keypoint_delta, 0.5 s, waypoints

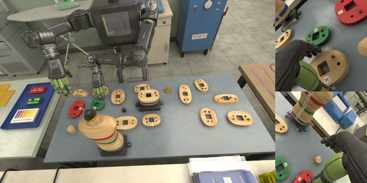R -393 475 454, -1 100 1, 27 1 -96, 96, tips 15 -10 124, 22 104 125, 4 104 125, -13 105 122, -28 104 103. L -344 720 594, 1 100 1, -8 -1 100, 96, tips 15 9 124, 21 -103 125, 4 -103 125, -13 -104 121, -28 -102 103. Base. Camera 738, -9 78 61, 99 11 0

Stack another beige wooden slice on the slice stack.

R500500500t500500500i500500500m500501501r500500500l500500500 L500500500503500468498499534t500485501i500515501m500514500r500514500l500509504 B500501500
